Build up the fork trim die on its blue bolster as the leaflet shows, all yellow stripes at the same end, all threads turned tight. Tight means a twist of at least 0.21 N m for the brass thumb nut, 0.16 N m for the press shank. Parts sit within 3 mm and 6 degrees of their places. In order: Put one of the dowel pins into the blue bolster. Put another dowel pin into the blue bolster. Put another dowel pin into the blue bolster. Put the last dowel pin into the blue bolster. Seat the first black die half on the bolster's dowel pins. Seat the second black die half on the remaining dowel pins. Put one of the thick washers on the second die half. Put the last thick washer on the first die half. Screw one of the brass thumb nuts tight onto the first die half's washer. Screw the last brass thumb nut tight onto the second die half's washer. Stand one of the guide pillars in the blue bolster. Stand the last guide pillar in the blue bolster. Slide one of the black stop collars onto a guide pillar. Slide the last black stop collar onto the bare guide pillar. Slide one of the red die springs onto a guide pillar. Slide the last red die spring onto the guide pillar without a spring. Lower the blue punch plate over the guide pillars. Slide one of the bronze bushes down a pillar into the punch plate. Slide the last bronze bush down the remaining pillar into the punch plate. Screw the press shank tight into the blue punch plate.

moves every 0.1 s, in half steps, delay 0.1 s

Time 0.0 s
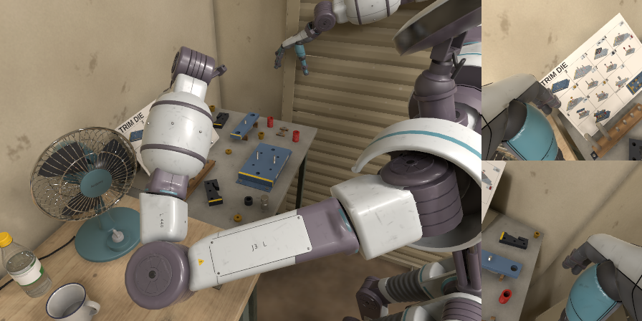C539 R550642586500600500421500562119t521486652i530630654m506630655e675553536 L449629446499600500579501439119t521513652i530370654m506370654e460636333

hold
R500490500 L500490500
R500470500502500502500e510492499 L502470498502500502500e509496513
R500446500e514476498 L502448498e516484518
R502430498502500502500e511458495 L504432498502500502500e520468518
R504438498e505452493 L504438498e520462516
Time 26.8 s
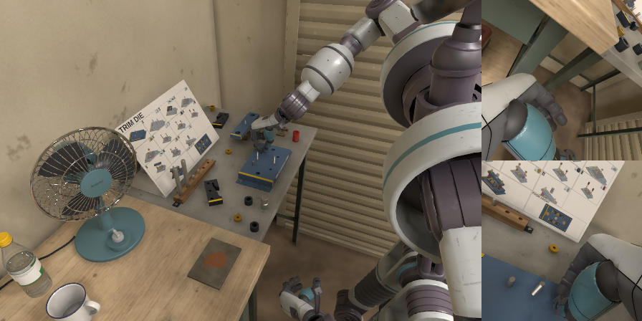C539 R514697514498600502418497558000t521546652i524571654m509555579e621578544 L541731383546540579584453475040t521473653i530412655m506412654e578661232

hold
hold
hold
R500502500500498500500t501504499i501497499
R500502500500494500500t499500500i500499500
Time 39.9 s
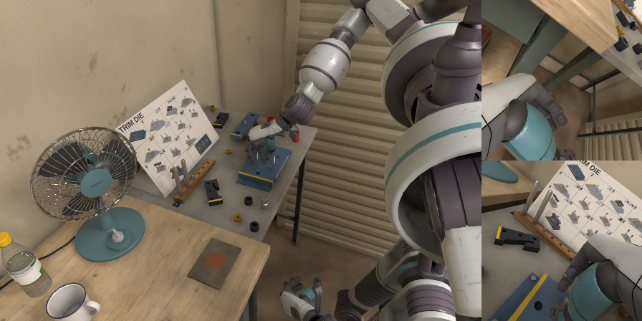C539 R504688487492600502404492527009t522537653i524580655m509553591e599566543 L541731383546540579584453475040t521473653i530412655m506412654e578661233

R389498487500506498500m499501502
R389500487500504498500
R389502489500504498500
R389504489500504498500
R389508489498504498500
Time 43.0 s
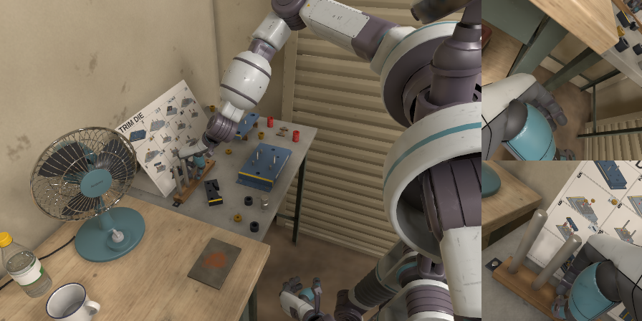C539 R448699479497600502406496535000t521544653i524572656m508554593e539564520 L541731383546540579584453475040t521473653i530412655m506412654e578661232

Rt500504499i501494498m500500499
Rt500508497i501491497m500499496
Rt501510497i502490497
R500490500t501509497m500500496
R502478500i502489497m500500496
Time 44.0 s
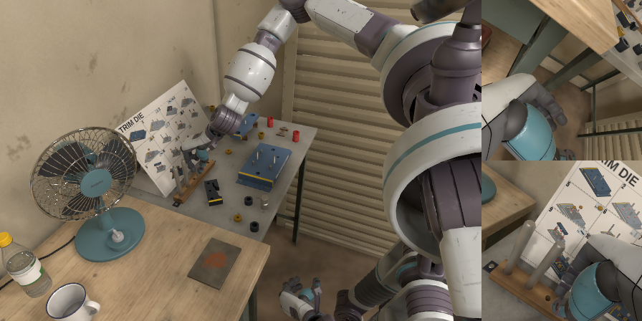C539 R455691482496600502408496539000t520545653i525569655m509554584e549558525 L541731383546540579584453475040t521473653i530412655m506412654e578660232

R599480534500518500500t503510497m500500497e580488540
R603484534500518500500m500501498
R603486534500518498500
R603490534500518498500m500502498
R601492534500520498500
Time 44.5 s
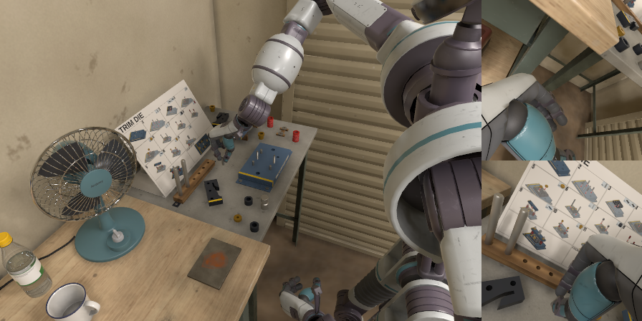C539 R481686490496600502415496553000t521545653i525570655m509555580e572557536 L541731383546540579584453475040t521473653i530412655m506412654e578660232

R603492534500520498500
R601492534502518498500
R603494534502518498500
R603496536500520498500
R597498533500518498500e631540513
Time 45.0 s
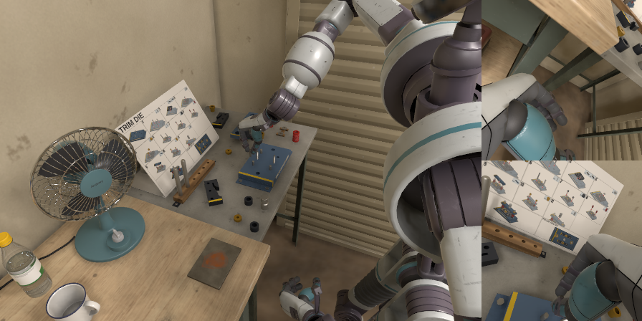C539 R508684499497600503426496567000t521545653i525570655m509556578e603564543 L541731383546540579584453475040t521473653i530412655m506412654e578660232

R587502530500516498500e630554505
R572502524502514498500
R554504520502512500500
R539504515500508500500
R531510512500506498500e587586480
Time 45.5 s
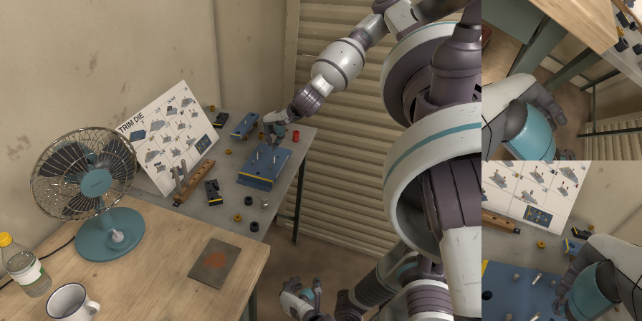C539 R527684505497600503435496576000t521545653i525570655m509556578e636584541 L541731383546540579584453475040t521473653i530412655m506412654e578661232

R523524507t504509498e527528493
R512536503e471468507
R502536500e446450514
R498524500e448460510
R498510500e471474507
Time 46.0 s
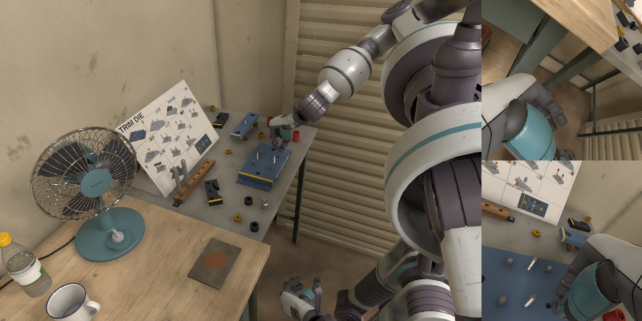C539 R530691507498600503436496577000t522545653i525569655m509556578e633582542 L541731383546540579584453475040t521473653i530412655m506412654e578661232

Re488490503
hold
hold
R498500500
R498504502502502500500
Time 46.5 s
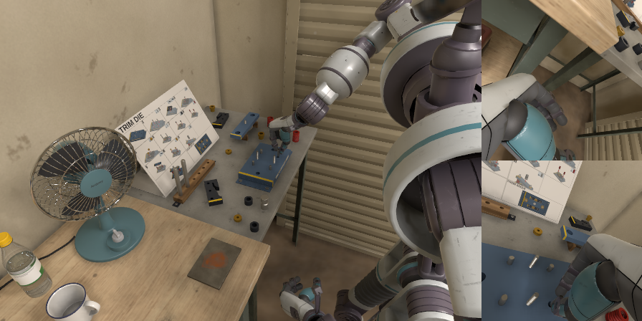C539 R531692507498600503436496577000t522545653i525569655m509556578e631581542 L541731383546540579584453475040t521473653i530412655m506412654e578661232

R498506502
R500506500502500500500
R500506500
R502506500
hold
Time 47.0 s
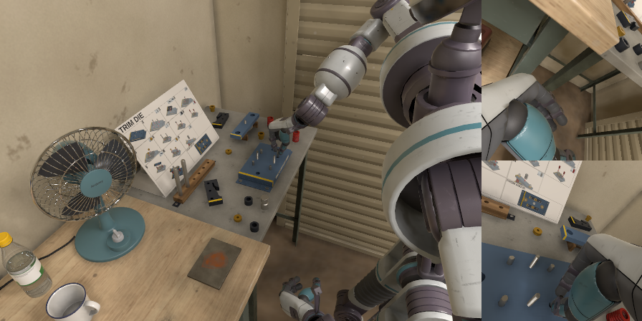C539 R530693507498600505436495577000t522545653i525569655m509556578e626578543 L541731383546540579584453475040t521473653i530412655m506412654e578661232

R500504500
R498506500
R500508500
R500500500
hold
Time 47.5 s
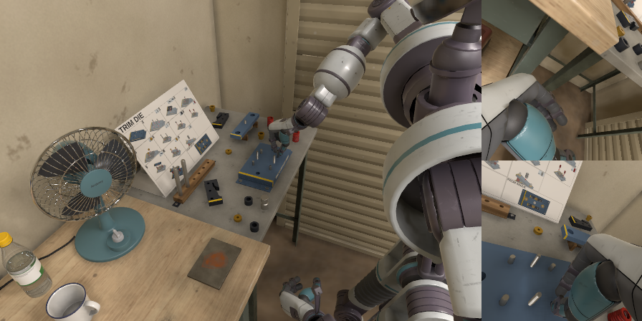C539 R530694507498600505436495577000t522545653i525569655m509556578e625577543 L541731383546540579584453475040t521473653i530412655m506412654e578661232

hold
hold
hold
hold
R500496502
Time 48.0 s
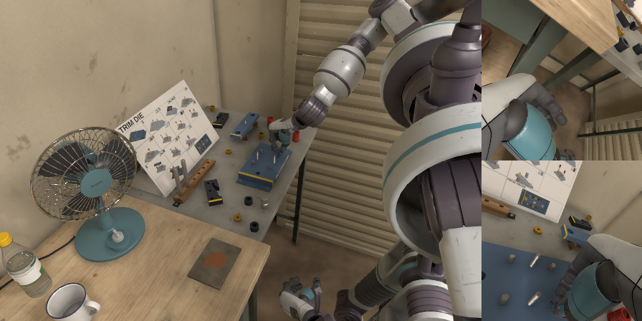C539 R530694507498600505437495577000t522545653i525569655m509556578e625578543 L541731383546540579584453475040t521473653i530412655m506412654e578661232

R500494502t502507498i501494498
R500494500t501504499i500496499m500499502
R500494500m500499503
R500496500m500499504
hold
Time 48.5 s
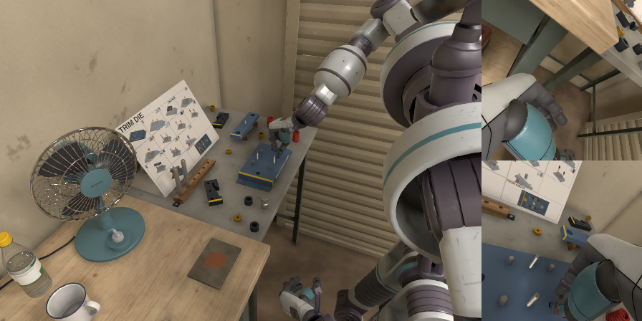C539 R530692507498600505437495577000t522544654i524570656m509555581e628579543 L541731383546540579584453475040t521473653i530412655m506412654e578661232

hold
R502502500502500504500
R502502498503500508500
R502504498503500508500t501505498m500500501
Ri501495498
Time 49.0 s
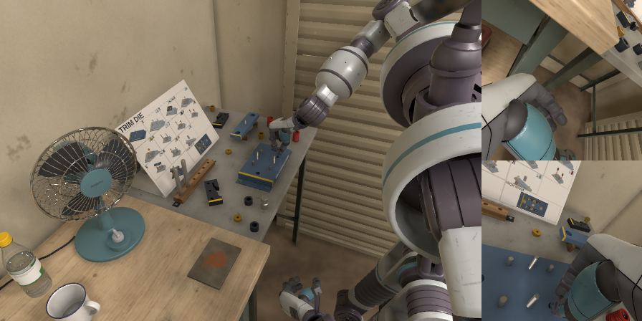C539 R530692507494600506437492577000t522544654i524570656m509555583e630581543 L541731383546540579584453475040t521473653i530412655m506412654e578661232

R500504500502500502500
R500504500
R500506500
R500506500
R500506500
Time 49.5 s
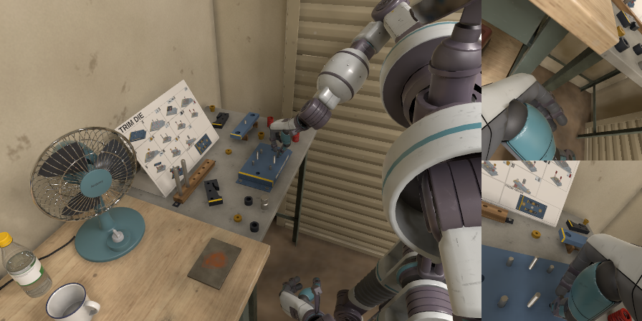C539 R530694507493599507437490577000t523544653i524570655m509555583e627580543 L541731383546540579584453475040t521473653i530412655m506412654e578661232

R500508500
R500510500
R500512500
R498510500
R500512500
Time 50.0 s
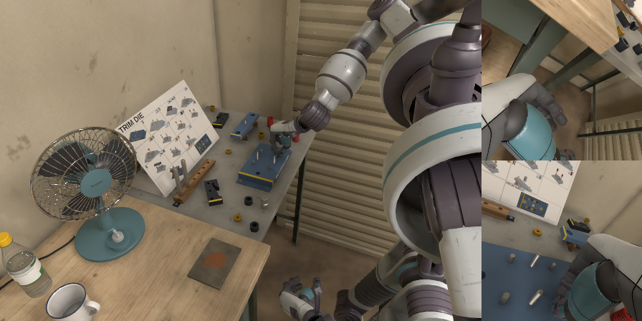C539 R530696507493599507437490577000t523544653i524570655m509555583e623578543 L541731383546540579584453475040t521473653i530412655m506412654e578661232

R500508500
hold
hold
R500500500500496500500t500504499i501496499
R500500500500494500500t500501500i500499500
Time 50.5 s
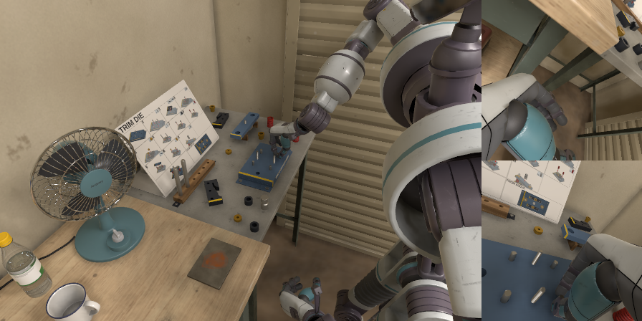C539 R530697507493599507437490577000t522544653i524570655m509555583e622578544 L541731383546540579584453475040t521473653i530412655m506412654e578661232

R500500500500492500500t500499500i500501500
R502500498500492500500
R500500500498494500500i500501500
R500500500498494500500t501499500i500501500
R500500500500492500500t500497500i499503500
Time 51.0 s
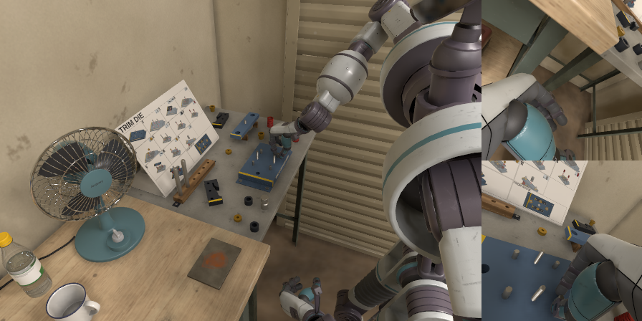C539 R530697507493600506432491573000t522543653i524572655m509555583e628580543 L541731383546540579584453475040t521473653i530412655m506412654e578661232

R502498500500492500500t500494500i499507499m500500502
R502490504t499495500m500498505
R502482502500500502500
R500480498500500502500m500499505
R500482498
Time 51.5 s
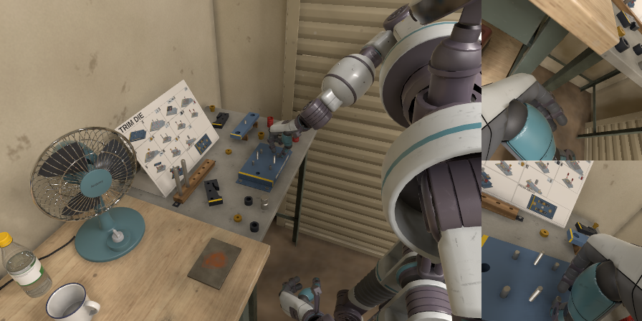C539 R531695507493600506429491570008t522537653i524578654m509553588e645595538 L541731383546540579584453475040t521473653i530412655m506412654e578661232

R498490500m500500503
Rm500501502
Rm500501502
hold
hold
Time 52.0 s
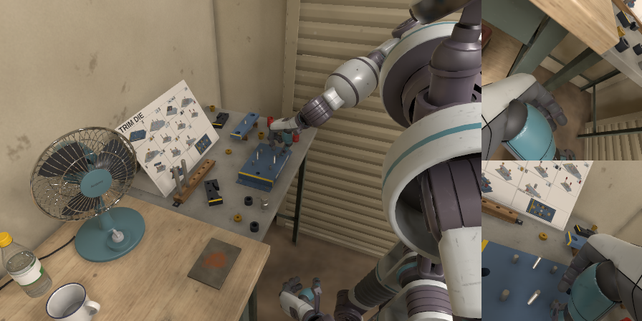C539 R531693507493600506429491570009t522537653i524579654m509554592e648597537 L541731383546540579584453475040t521473653i530412655m506412654e578661232

Rt499495501i500508502m500500505
Rt499480503i499522503m499502523
Rt500462501i501534501m497527550
Rt501459498i505541497m497567554
Rt501471497i507529496m499564535
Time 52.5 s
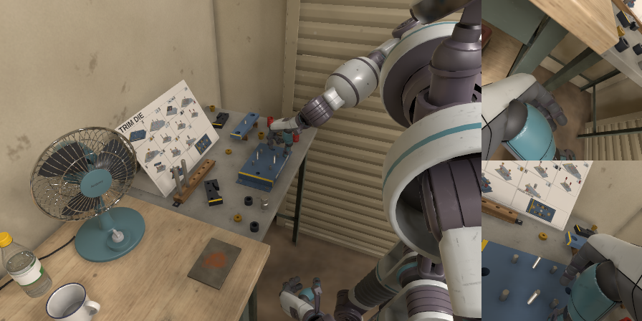C539 R531693507492600506429491570057t521510656i524607657m506567633e648597537 L541731383546540579584453475040t521473653i530412655m506412654e578661232

Rt500483497m500542510
Rm500520500
hold
hold
R495492507500498500500t500507501i500494501m500496499
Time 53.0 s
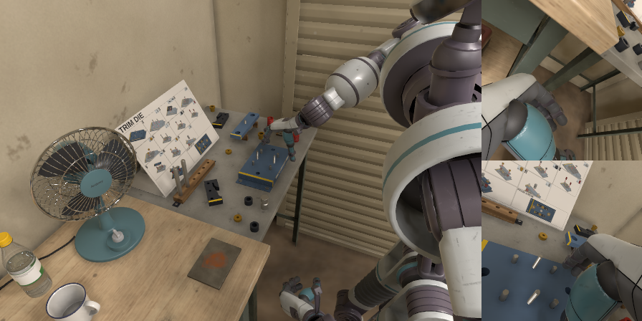C539 R531693507492600506429491570119t521486652i530630653m506629655e648597537 L541731383546540579584453475040t521473653i530412655m506412654e578661232

R486482518500496500500t500511502i500490501m500491500
R469478541500494500500t500513501i500489501m500489500
R453480561498490498500t500511500i500490500m500489500
R439484577498486498500t500511500i500490500m500490500
R433486587498484498500t500510500i500489500m500489500
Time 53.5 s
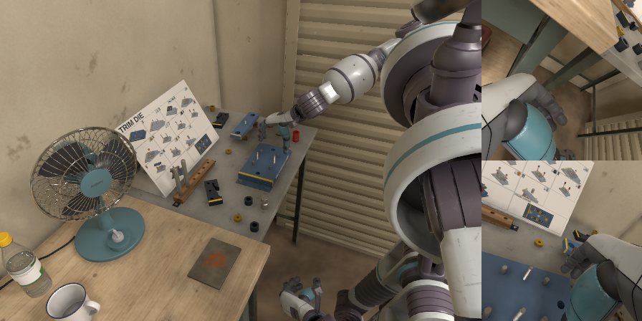C539 R523689516493600504425492565093t522502653i530615655m506616654e648596537 L541731383546540579584453475040t521473653i530412655m506412654e578661232

R431490591500484498500t500511500i500489500m500489500
R431492589500484498500t500511500i500489500m500489500
R431494589500484498500t500510500i500490500m500489500
R433496589498484498500t500503500i501500500m500494500e422432515
R433498589498484498500t500502500i500498500m500499500e414436512
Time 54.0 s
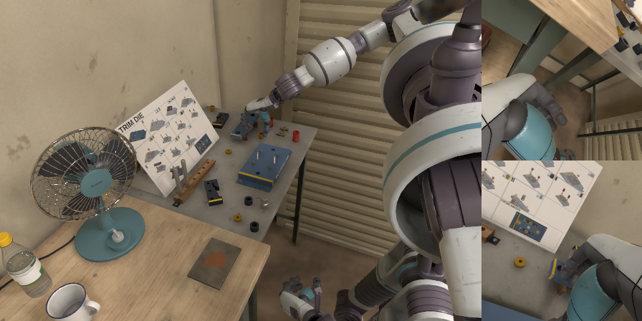C539 R506687540496600503416495554060t522518653i530598655m506598654e629579543 L541731383546540579584453475040t521473653i530412655m506412654e578661233

R433500589498484498500t500498500i500498500m500499500
R433500591500486498500t500502500i500495500m500496500
R433498587500486500500t500504500i500495500m500495500
R446502570500488500500t500505500
R460502552500492498500t500501500i500499500m500499500e415464488
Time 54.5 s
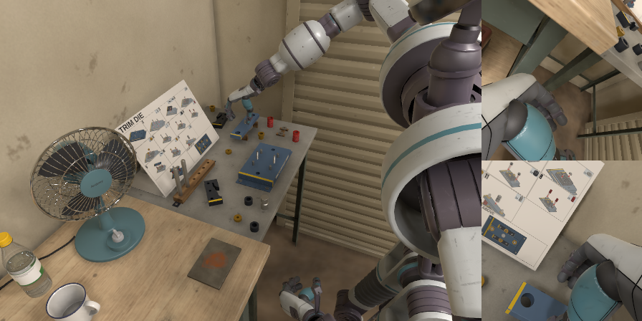C539 R489687562497600501409497541053t522520653i530594655m506594654e601561542 L541731383546540579584453475040t521473653i530412655m506412654e578661232

R469502543500494498500t500504500i500496500m500498500e421464483
R471504541500492500500t500502500i500499500m501500500e397452472
R476508535t500501500i500501500m500501500e368436456
R478506532502496498500i500502500m500501500e362444444
R476496529502496498500e381462446
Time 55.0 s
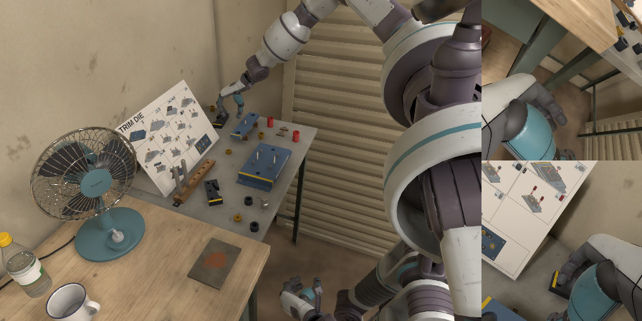C539 R481688573498600500407498536050t522523653i530593655m506593654e571547533 L541731383546540579584453475040t521473653i530412655m506412654e578661233

R481502528e402488456
R485506526500496498500e431504470
R483500528e452508478
R482504530500494498500e460518483
R472508537500492498500e459536489
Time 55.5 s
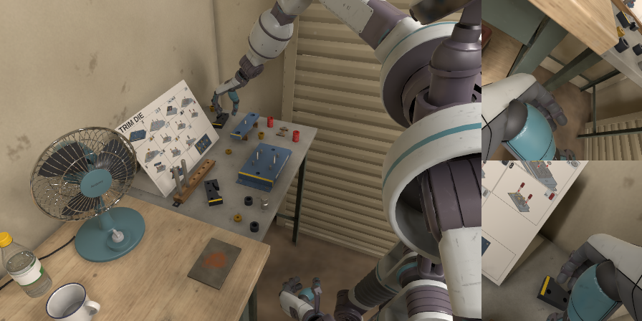C539 R475688580499600500405499532050t522522653i530593655m506594654e553548524 L541731383546540579584453475040t521473653i530412655m506412654e578661232

R465512542500492498500e466546494
R476528531e485552506
R488536517502498500500e506546517
R497530508e518534520
R502524502e516526516
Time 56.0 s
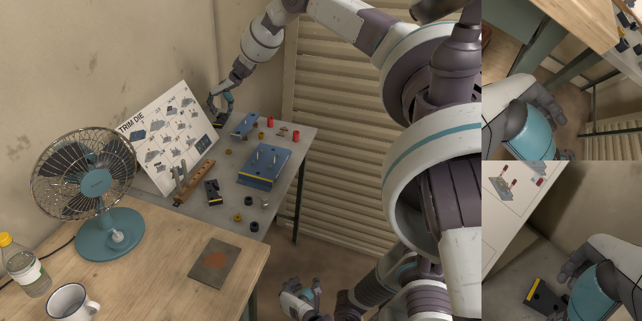C539 R469693587500600500404500527050t522522653i530593655m506594654e548559525 L541731383546540579584453475040t521473653i530412655m506412654e578661232

R500512500e513512510
R498502498e505504505
Re502502502
hold
hold
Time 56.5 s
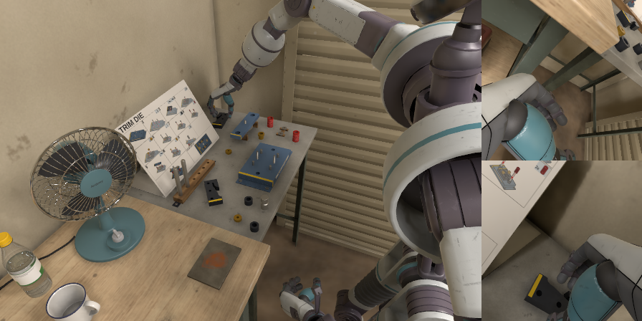C539 R469696587500600501404499527050t522522653i530593655m506594654e550560526 L541731383546540579584453475040t521473653i530412655m506412654e578661232

hold
hold
R500500500
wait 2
R496508498t500503500i500497500m500498500e500508502
R492518497i500498500m500499500e502518504
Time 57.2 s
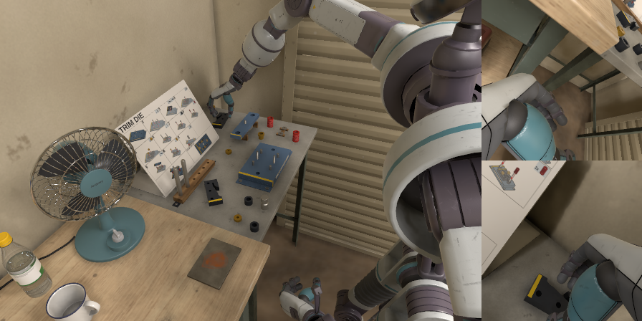C539 R470696587500600501404499527050t522522653i530593655m506594654e550561526 L541731383546540579584453475040t521473653i530412655m506412654e578661232

R492530497t500507499i500496499m500498499e505530509
R496534500t500501500i500499500m499500500e505534511
R498532500500500500500m500499500e503528506
R500522500e502520504
R500510500e502510502
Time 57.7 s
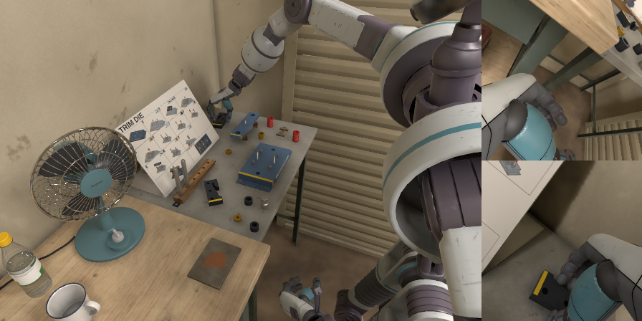C539 R468704586500600501404500527045t522526653i530591655m506592654e550568528 L541731383546540579584453475040t521473653i530412655m506412654e578661232

Re502502500
hold
hold
hold
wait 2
R498498500
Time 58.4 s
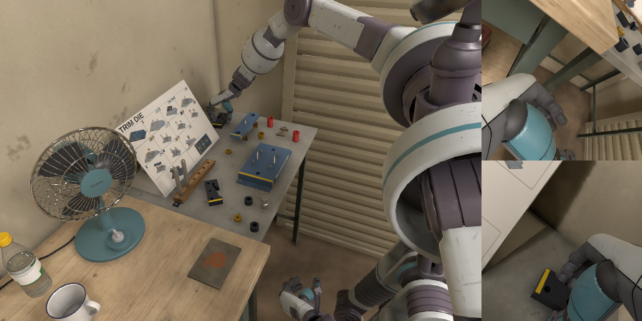C539 R468704586500600501404500527045t522526653i530591655m506591654e550568528 L541731383546540579584453475040t521473653i530412655m506412654e578661232

hold
hold
hold
Rt500504500i500496500m500497500
Rt500505500i500494500m500496500
Rt500505500i500499500m500496500
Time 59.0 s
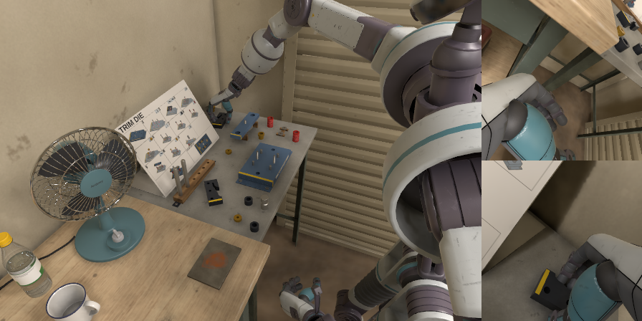C539 R468704586500600501404500527040t522528653i530589655m506589654e550568528 L541731383546540579584453475040t521473653i530412655m506412654e578661232

Rt500504500m500496501
Rt500504500m500496501
Rt500499500m500495500
Rt500504499i500495499m500498499
Rt501516496i500487498m500494498
Rt502528492i499481496m500491497
Rm500491497
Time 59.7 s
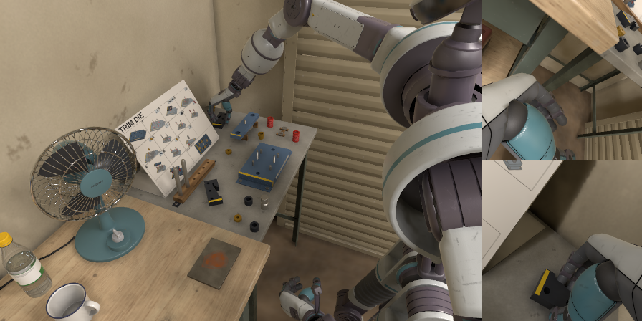C539 R468704586500600501404500527032t522533653i530587655m506584655e550568528 L541731383546540579584453475040t521473653i530412655m506412654e578661232

R502494498t502528492i499481495m500490497
R502482498
R507462489t503529490i500480494m501489496
R518440468500502500500t503531490i500479494
R533436443500504500500
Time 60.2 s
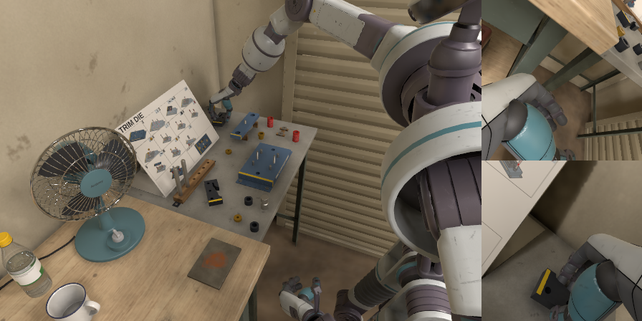C539 R470698584500600501404500528031t521533653i530587655m506584655e554561529 L540731384546540579584453475040t521473653i530412655m506412654e578661232

R547438423500504500500
R555452410500504498500
R555462406500504500500
R555474406498504500500
R557478406498504500500
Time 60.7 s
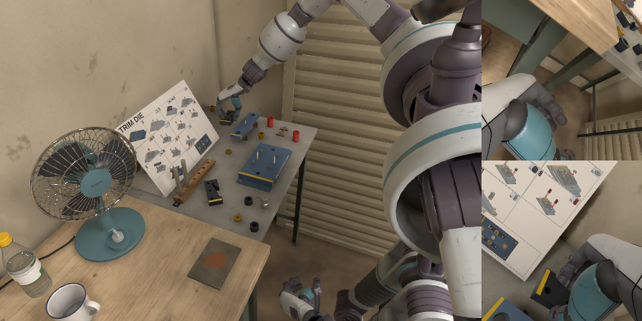C539 R483688562500600501405499532031t521533653i530587655m506584655e584550537 L541731383546540579584453475040t521473653i530412655m506412654e578661232

R556478404e604510520
R556480402500504498500e593516515
R556482402500504498500e585518510
R558486402498504500500e582526508
R557490404498504500500e578534507
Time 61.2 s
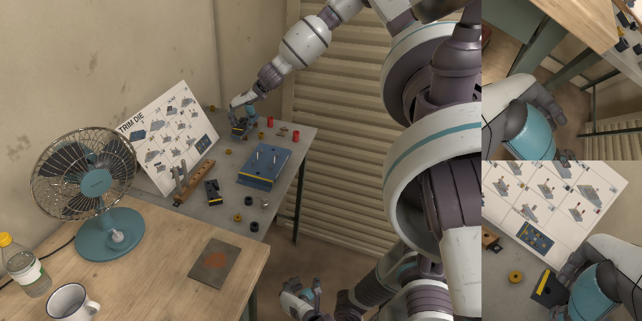C539 R498684537500600501407499536031t521533653i530587655m506584655e610556541 L540730383546540579585453475040t521473653i530412655m506412654e578660233

R559498404498504498500e570538506
R557498404500504498500e560546503
R553486406500504502500e558536501
R557496406500504500500e548536500
R559504404498504498500e536544498
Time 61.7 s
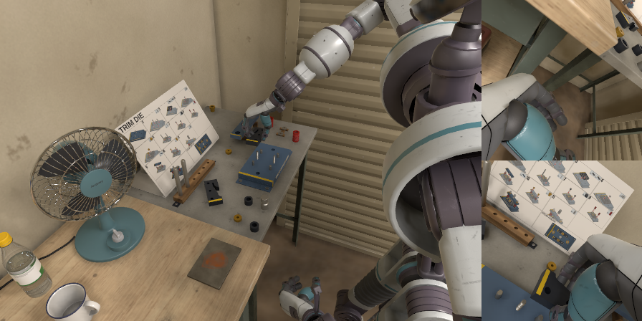C539 R513684513500600501408500540031t521533653i530587655m506584655e627568542 L541731383546540579584452475040t521473653i530412655m506412654e578661232

R550498413500504500500e529540497
R545502427500504498500e516534498
R535504446e506524499
R523502462498502498500e496506500
R510498481t504531489e492490501
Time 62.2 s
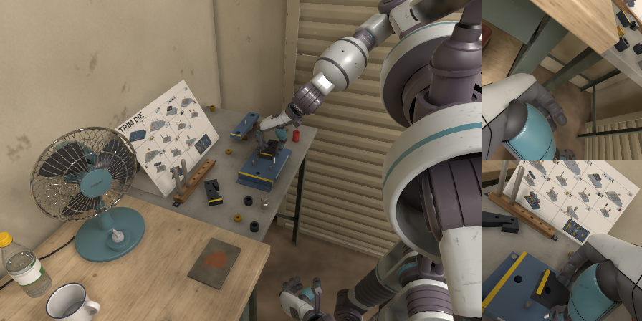C539 R523685496501600500410500543031t521533653i530587655m506584655e632577542 L541731383546540579584453475040t521473653i530412655m506412654e578661232

R505498493500500500500e490490499
Re494494501
hold
hold
R500498498504500498500e492494503
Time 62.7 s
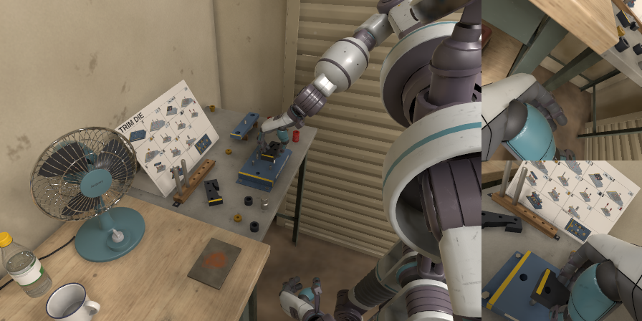C539 R524686495501600500410500543031t522534653i530587655m506584655e631576542 L541731383546540579584453475040t521473653i530412655m506412654e578661232

R500500498508500499500e480498502
R498504496510500497500
R498504496510500497500
R497504494510500497500
R498504496
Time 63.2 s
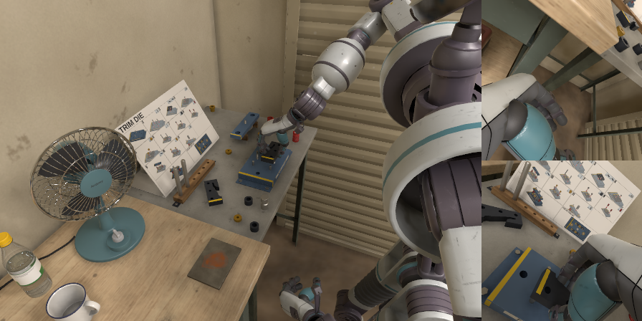C539 R523688495503600508410499543031t522534653i530587655m506584655e622572543 L541731383546540579584453475040t521473653i530412655m506412654e578661232

R498504498
R500506500
R500506500
R502508500
R500508500
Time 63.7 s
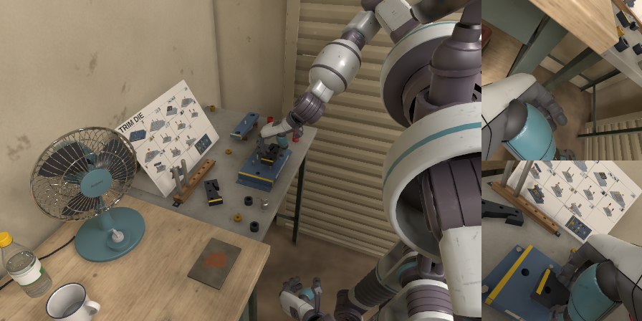C539 R524691495503600509410499543031t522534653i530587655m506584655e617571544 L541731383546540579584453475040t521473653i530412655m506412654e578661232

R500508498
R500508498
R500506498
R500504498
R500504500
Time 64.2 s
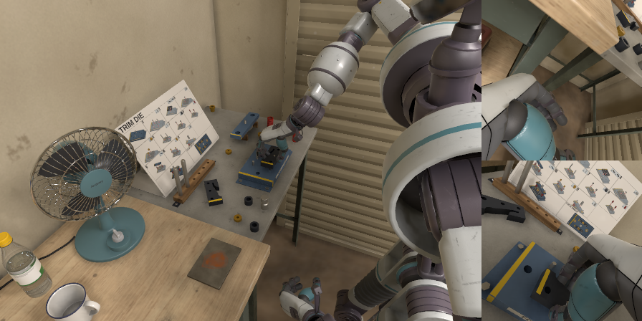C539 R523693495503600509410499543031t522534653i530587655m506584655e614572544 L541731383546540579584453475040t521473653i530412655m506412654e578661232

R502506500
R502510498
R500508498
R500508498
R500506498
